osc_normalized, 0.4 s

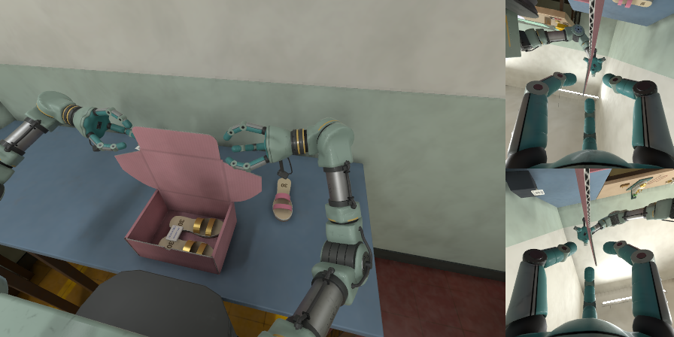R 510 -72 330, -10 98 -20, -76 5 65, 47, tips 0 -31 147, 27 16 147, -28 15 147. L 511 229 331, -10 -98 -19, 76 5 -65, 46, tips 0 31 146, 27 -16 147, -27 -16 147. Base. Camera 81 -241 721, 68 19 -71, 23 -97 -4

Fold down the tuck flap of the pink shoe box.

[0.015, 0.186, 0.002, -0.003, -0.028, 0.013, 0.36, 0.000, 0.000, 0.000, -0.008, -0.007, -0.001, 0.006, 0.000, 0.000, 0.005, -0.190, 0.002, -0.002, -0.023, 0.001, 0.37, 0.000, 0.000, 0.000, -0.006, 0.005, -0.003, 0.006, 0.003, 0.002, 0.000, 0.000, 0.000]
